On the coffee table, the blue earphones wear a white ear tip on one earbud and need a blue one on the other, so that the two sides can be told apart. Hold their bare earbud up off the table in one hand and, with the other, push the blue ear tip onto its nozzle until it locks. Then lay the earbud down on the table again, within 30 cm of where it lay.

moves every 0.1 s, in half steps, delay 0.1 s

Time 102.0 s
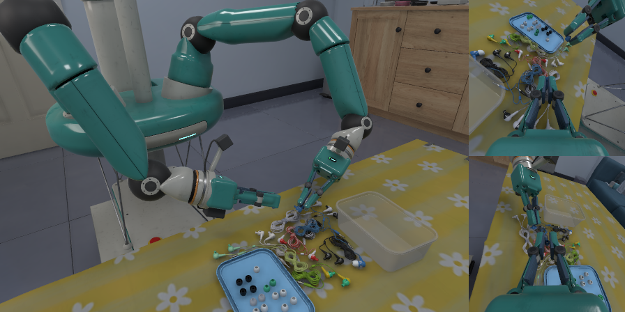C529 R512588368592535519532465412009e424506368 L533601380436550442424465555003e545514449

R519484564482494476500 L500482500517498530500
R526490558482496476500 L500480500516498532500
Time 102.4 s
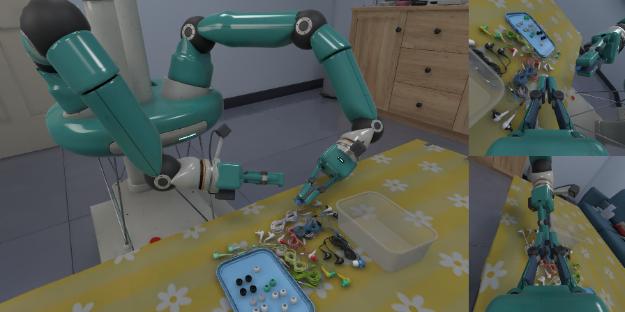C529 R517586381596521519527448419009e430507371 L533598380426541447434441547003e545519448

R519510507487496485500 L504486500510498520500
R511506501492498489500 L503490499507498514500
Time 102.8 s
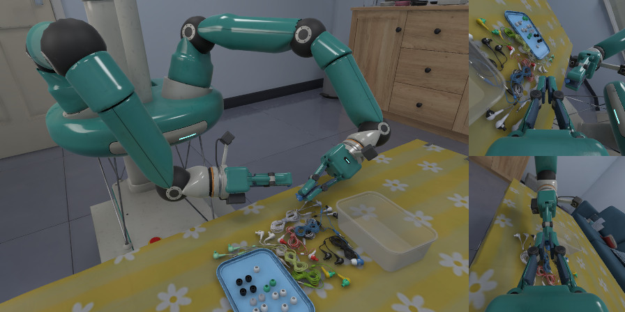C529 R521588383597513519523438425009e434515373 L534596380422535448442430541003e545524447

hold
hold
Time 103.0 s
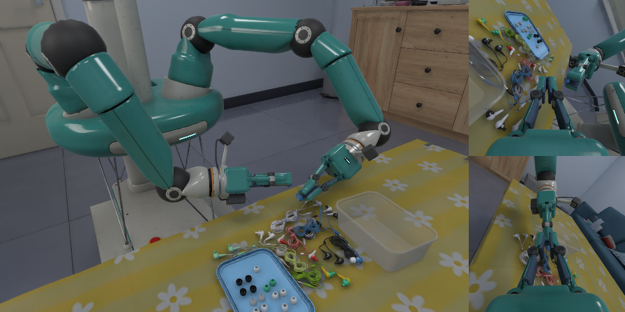C529 R521588383597512519522438425009e434515373 L534596380422534448442430541003e545524447

hold
hold
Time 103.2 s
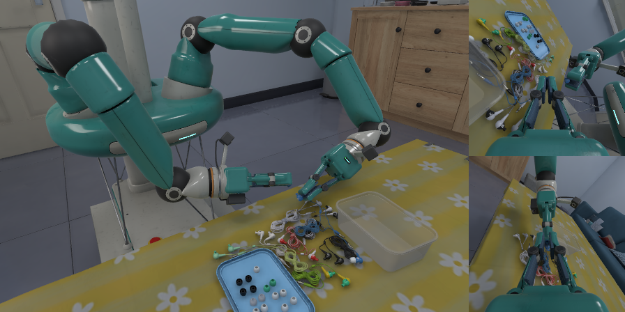C529 R521588383597512519522438425009e434515373 L534596380422534448442430541003e545524447

hold
R503502499
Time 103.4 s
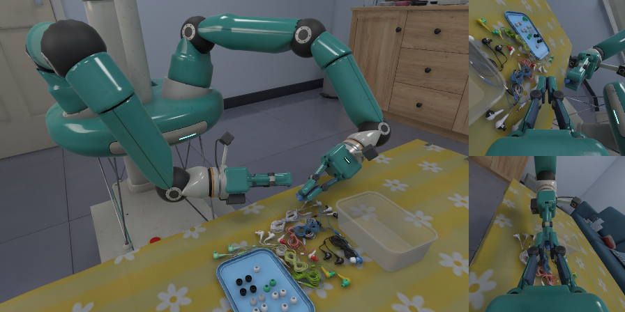C529 R521588383597512519522438425009e434515373 L534596380422534448442430541003e545524447

R506508496
R509510495
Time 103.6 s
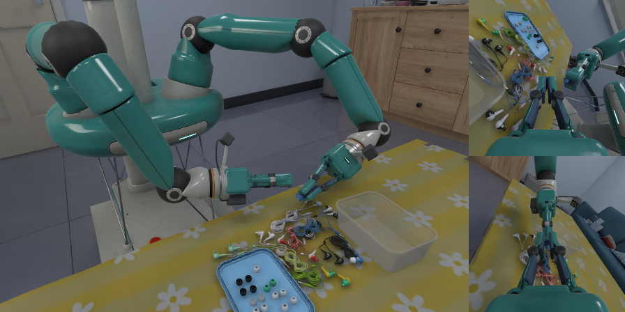C529 R522589382597512519522438425009e434516373 L534596380422534448442430541003e545524447

R509508495
R506506496
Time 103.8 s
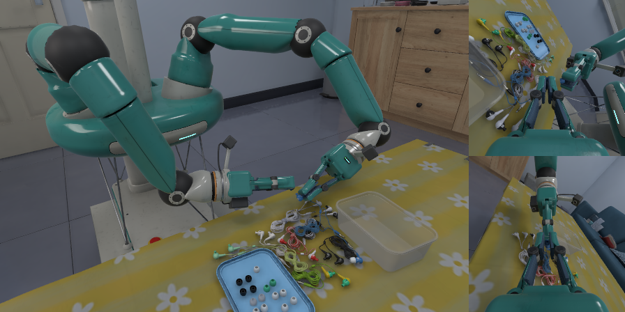C529 R523590382597512519522438425009e435517373 L534596380422534448442430541003e545524447

R506506496
R506504496
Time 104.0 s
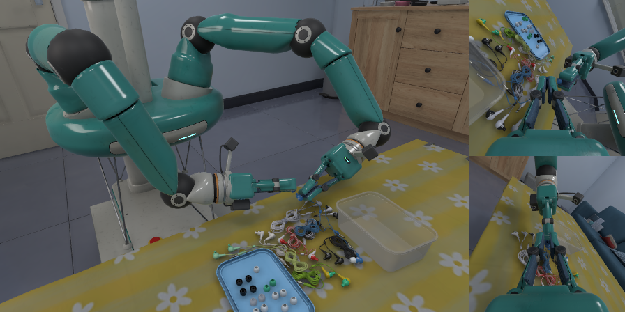C529 R523591381597512519522438425010e435519373 L534596380422534448442430541003e545524447

R505504498
R505504498
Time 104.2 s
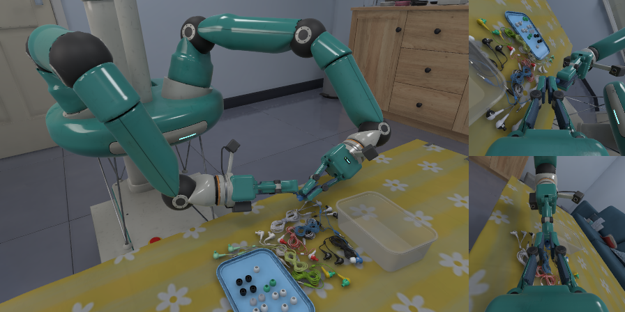C529 R524592381597512519522438425010e435520373 L534596380422534448442430541003e545524447

R504504497
R506506496
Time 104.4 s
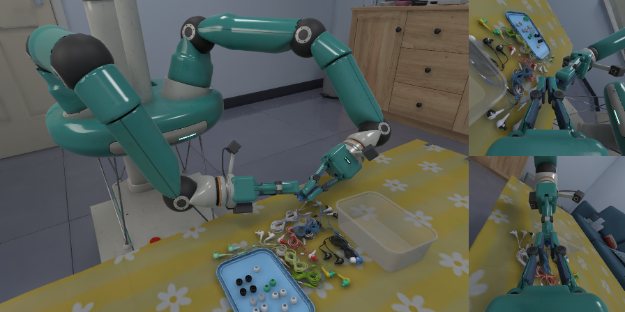C529 R525592380597512519522438425010e436521373 L534596380422535448441430541003e545524448

R506506496
R506506496
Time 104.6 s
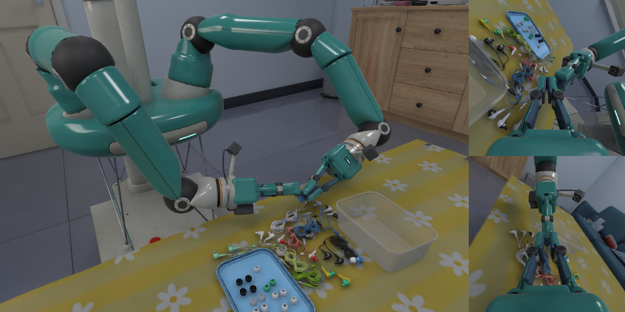C529 R525593380597512519522438425011e436521373 L534596380423535447441430540003e545524448

R506506496
hold
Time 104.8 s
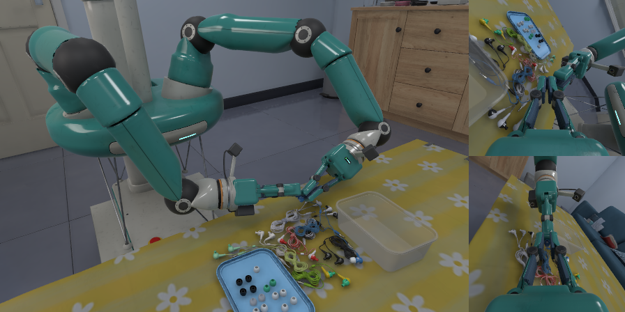C529 R525593380597512519522438425011e436522374 L534596380423535448441430540003e545524448

hold
hold
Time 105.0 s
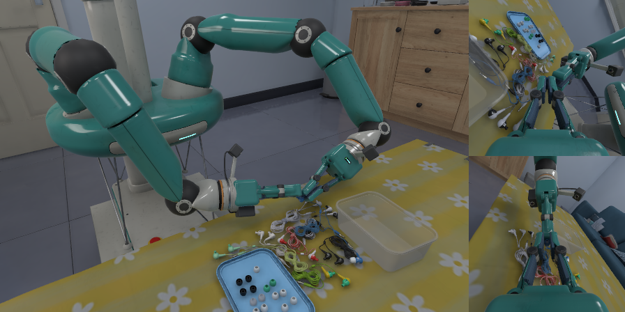C529 R526594380597512519522438425011e436523374 L534596380423535447441430540003e545524448

R500498500
R497496501
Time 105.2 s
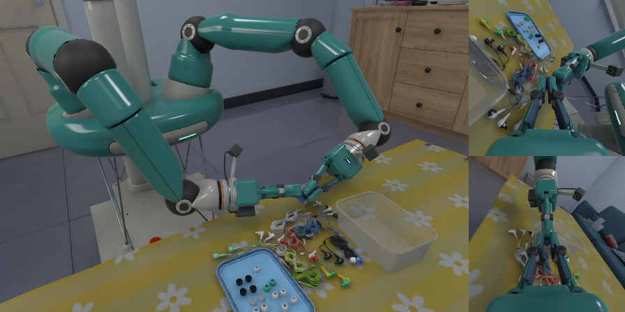C529 R526594380597512519522438425011e436523374 L534596380423535448441430540003e545524448

R497496501
R497494501
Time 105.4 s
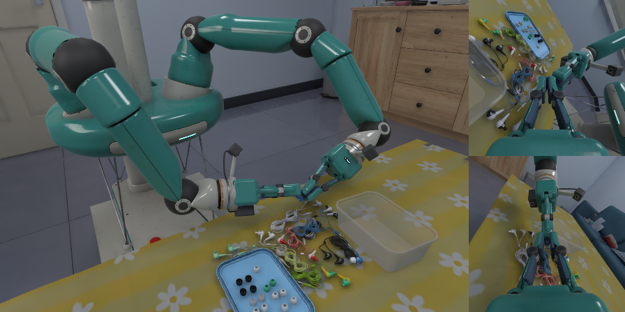C529 R525593380597512519522438425011e436522373 L534596380422535448441430541003e545524448

hold
R499496502
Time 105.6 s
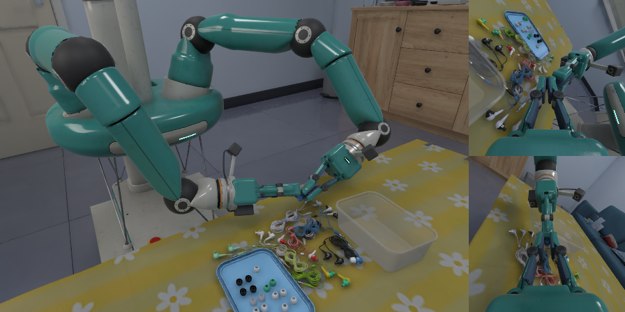C529 R525593380597512519522438425011e436522373 L534596380422534448442430541003e545524447

hold
hold
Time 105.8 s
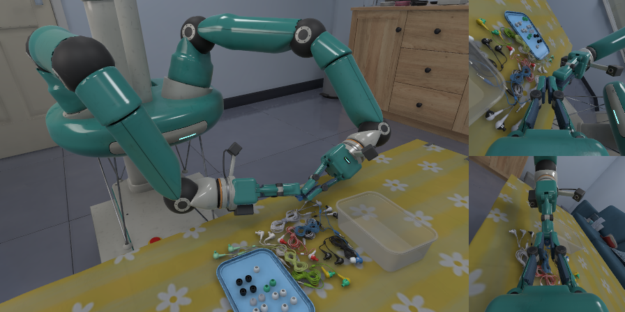C529 R525593380597512519522438425011e436521373 L534596380422534448442430541003e545524447

R500496500500500500510
hold
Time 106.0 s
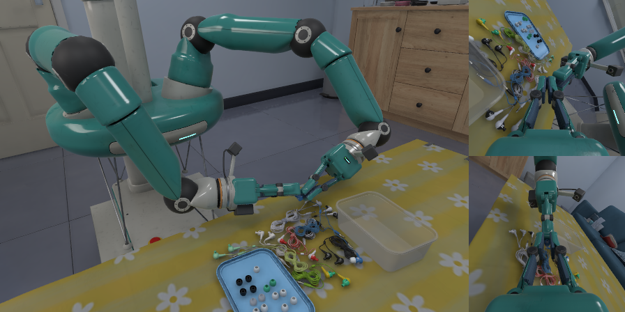C529 R525593380597512519522438425011e436521373 L534596380422534448442430541003e545524447

hold
hold
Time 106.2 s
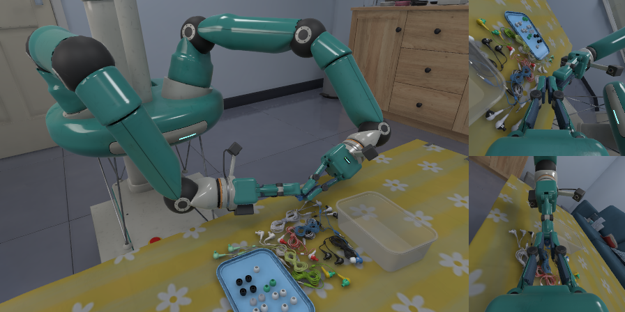C529 R525593380597512519523438425013e436521373 L534596380422534448442430541003e545524447

R497498501
hold
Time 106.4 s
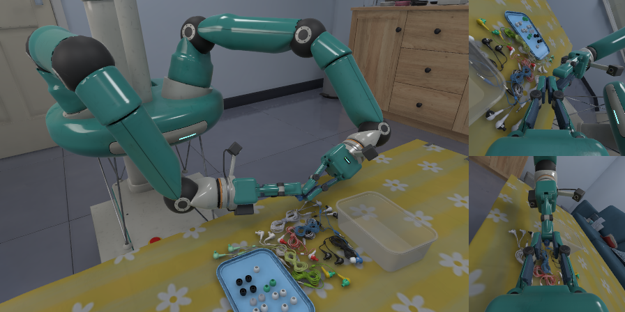C529 R525593380597512519522438425021e436521373 L534596380422534448442430541003e545524447

hold
hold
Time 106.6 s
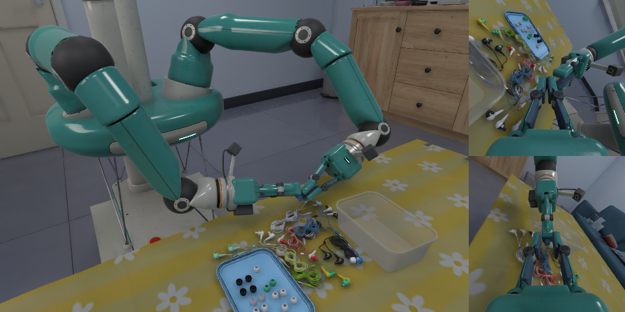C529 R525593380597512519522438425021e436521373 L534596380422534448442430541003e545524447

R496492505
R489486506
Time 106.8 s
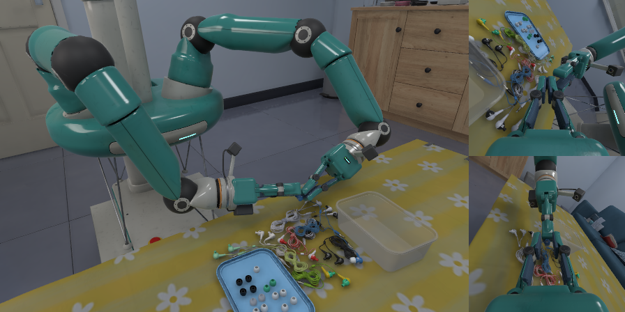C529 R525593380597512519522438425021e436521373 L534596380422534448442430541003e545524447

R477482507
R466482506500498500503
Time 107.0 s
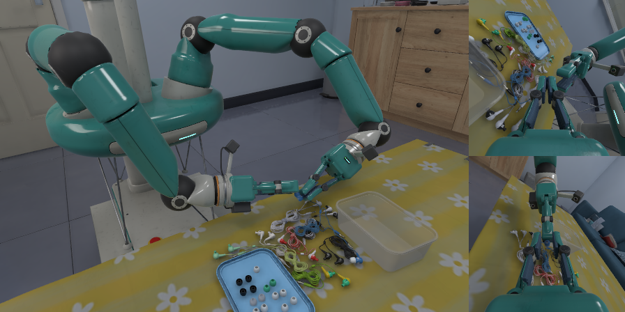C529 R523591381597512519522438425021e435520373 L534596380422534448442430541003e545524447

R454480503 L496502498496500494500
R447482500500500500514 L495508497492502485500
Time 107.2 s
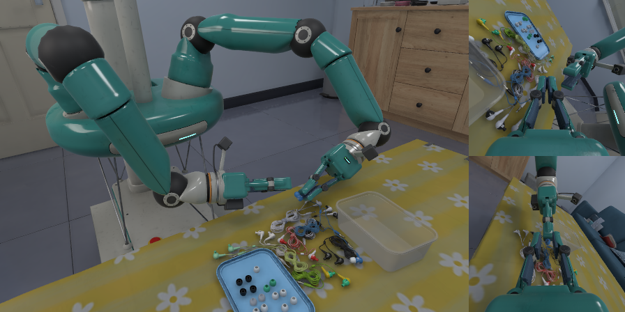C529 R519590381597512519523438425021e433517372 L534596380422535448441430541003e545524447

R445484494 L495510496487504476500
R444486492498500499515 L497512496483504470500
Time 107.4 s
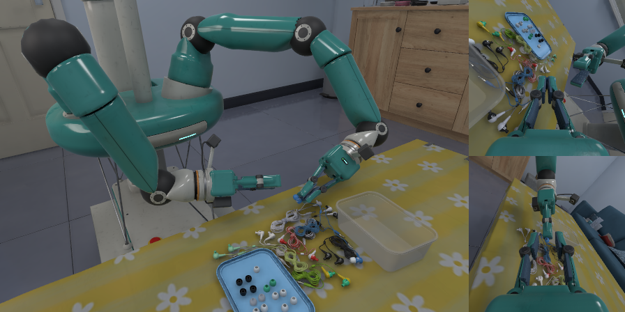C529 R512588381597513519523438425035e429515369 L533597380424538447437436544003e545523447

R443486489 L498514499484502468500
R446488488501498498516 L500514500484502468500
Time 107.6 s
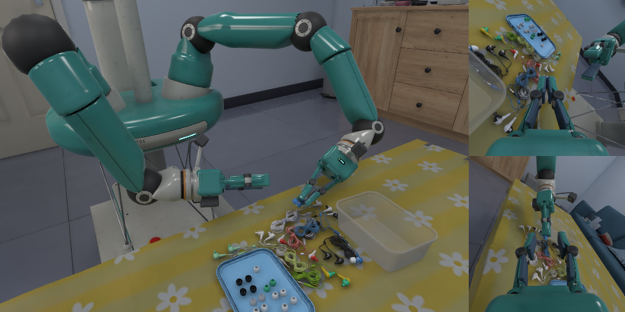C529 R506587379597513519522438425045e424513367 L533599379428543445431447549003e545520447

R452488489 L500512500484504468500
R460490490500500500509 L500512500484504468500
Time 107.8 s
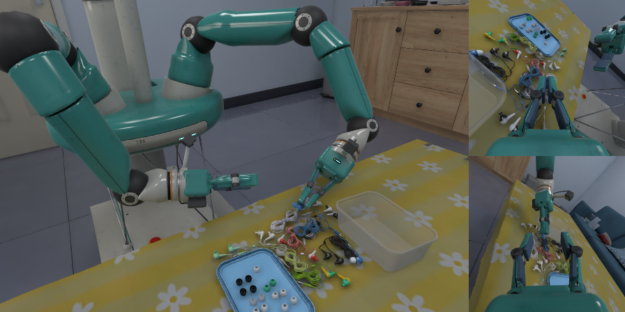C529 R500586378597512519522438425055e419512364 L533601379433548443426459553003e545517448

R472492494 L500514500483502470500
R482492496 L501512498483502470500
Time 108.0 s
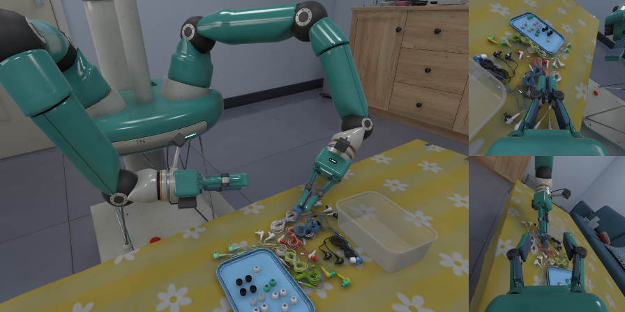C529 R496585377597512519522438425060e415510363 L533602379438552441422472556003e545514448

L500512500483504470500
L500512500486504474500
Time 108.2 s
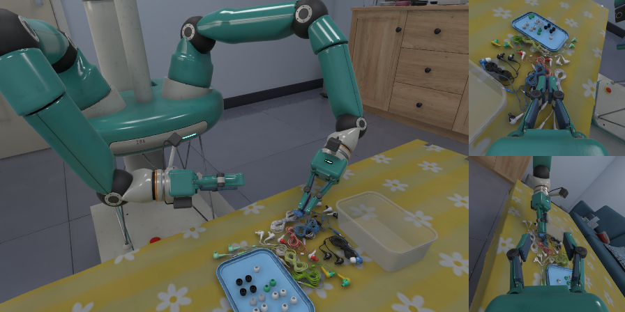C529 R495584377597512519522438425060e413510362 L533604379444555438420484558003e545513449

L502514501490502480500
R500498500 L500514500493500486500
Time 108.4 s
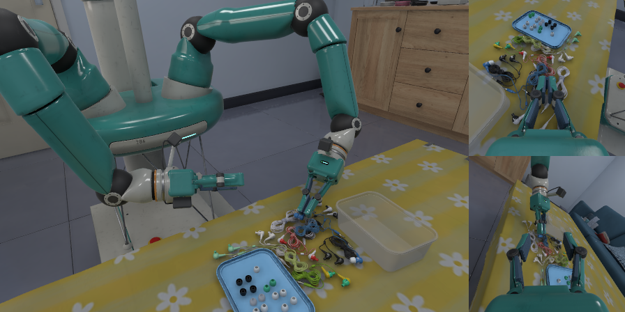C529 R495584377597512519522438425060e413510362 L533606379448557436420495560003e545512449

L500512500494500493500
L500510500
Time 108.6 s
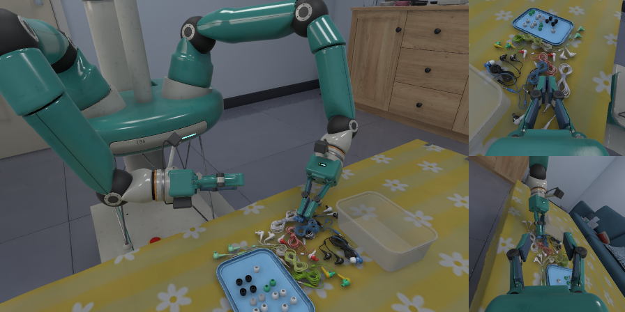C529 R495584377597512519522438425060e413510362 L533608379451557435420500560003e545512449

L500508500
L500504500
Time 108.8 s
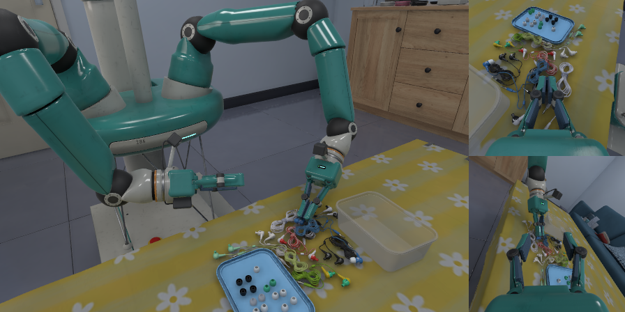C529 R495585377597512519522438425060e413510362 L533609379451557434420500560003e545513449

hold
L499500502
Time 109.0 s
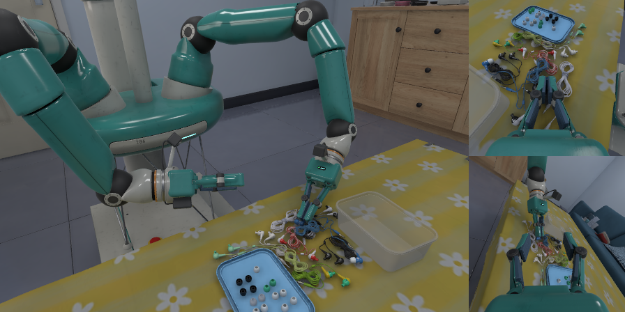C529 R495584377597512519522438425060e413510362 L533610379451557434420500560003e545514449

hold
hold
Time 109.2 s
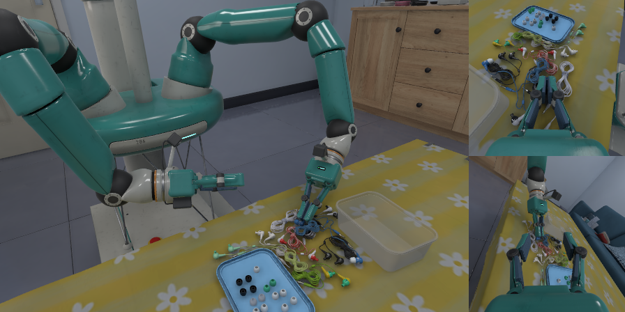C529 R495584377597512519522438425060e413510362 L533610379451557434420500560003e545514449

L500498500500500500510
L500498500500500500506
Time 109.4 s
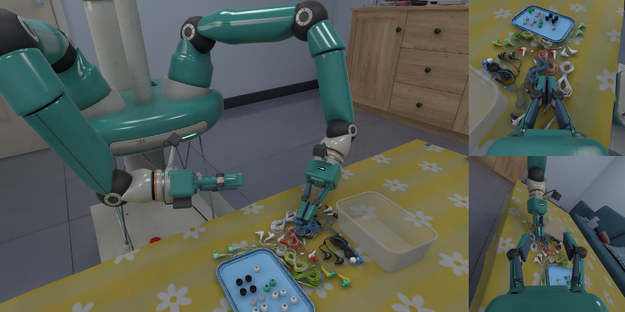C529 R495584377597512519522438425060e413510362 L533610379451557434420500560003e545514449

hold
hold
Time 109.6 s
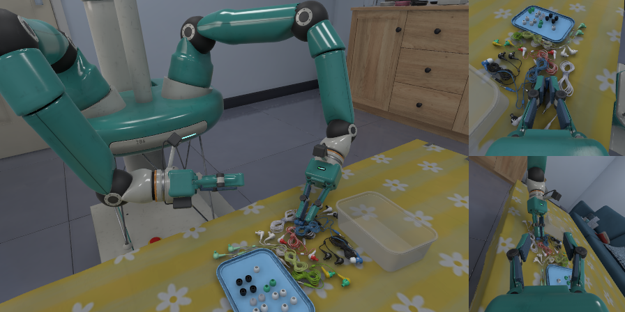C529 R495584377597512519522438425060e413510362 L533610379451557434420500560012e545514449

L500496500
L500492500
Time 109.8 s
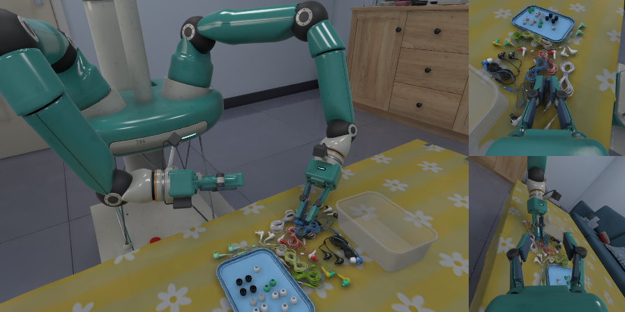C529 R495584377597512519522438425060e413510362 L533610379450557434420500560012e545514449

L500484500
L499472502
